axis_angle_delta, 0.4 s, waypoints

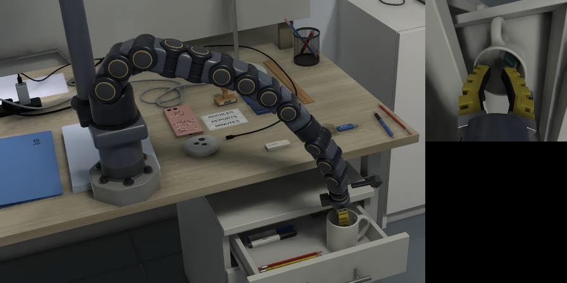R 506 -123 101, 24 23 -94, -23 -93 -28, 17. Camera -156 -1345 1170, 23 82 -52, 95 -31 -7

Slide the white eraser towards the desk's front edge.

position: -1.0 -0.9 4.1; gripper: 1.5
